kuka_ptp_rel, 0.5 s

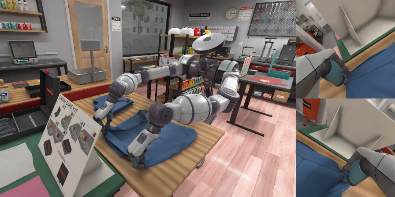R joints 117 21 -75 55 -125 64 -144, 1063 -126 43, 1 0 -100, 100 0 1, 0, tips 19 44 153, 31 62 155, 6 63 154. L joints 120 20 -76 41 65 -63 23, 1079 193 37, -9 0 -100, -100 1 9, 0, tips 22 -45 154, 32 -63 155, 5 -58 154. Torso joints 285. Base. Camera 1432 557 572, -67 -63 -39, -69 72 5

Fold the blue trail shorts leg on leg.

R: PTP_REL {A1 -0.60, A2 -0.09, A3 -0.16, A4 -0.77, A5 -0.08, A6 -1.00, A7 -0.36}
L: PTP_REL {A1 0.00, A2 0.02, A3 0.00, A4 0.05, A5 -0.01, A6 -0.01, A7 0.03}
